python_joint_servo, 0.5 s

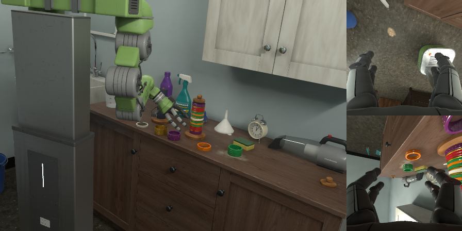R joints -16 -47 78 71 88 122 130, 418 -298 138, 20 -74 -64, 97 26 0, 100, tips 18 -58 147, 18 58 147, -18 58 147, -18 -58 147. L joints 45 -18 64 59 49 -133 94, 364 479 58, 0 0 -100, 0 -100 0, 126, tips 18 74 147, 18 -74 147, -18 -74 147, -18 74 147. Torso joints 730. Base. Camera -958 -773 646, 89 34 -31, 38 -92 9
right.servo_j([-0.283, -0.824, 1.355, 1.238, 1.531, 2.121, 2.274])
right.gripper.move(0.100)
right.move_thumb(0.018, -0.058, 0.147)
right.move_index(0.018, 0.058, 0.147)
right.move_middle(-0.018, 0.058, 0.147)
right.move_ring(-0.018, -0.058, 0.147)
left.servo_j([0.779, -0.317, 1.121, 1.031, 0.855, -2.321, 1.646])
left.gripper.move(0.126)
left.move_thumb(0.018, 0.074, 0.147)
left.move_index(0.018, -0.074, 0.147)
left.move_middle(-0.018, -0.074, 0.147)
left.move_ring(-0.018, 0.074, 0.147)
torso.move(0.730)
base.move(0.000, 0.000, 0.000)

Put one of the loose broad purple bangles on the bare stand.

right.servo_j([-0.276, -0.827, 1.352, 1.244, 1.538, 2.114, 2.275])
right.move_thumb(0.018, -0.058, 0.146)
left.servo_j([0.776, -0.325, 1.127, 1.037, 0.855, -2.324, 1.651])
base.move(0.025, 0.081, -0.001)
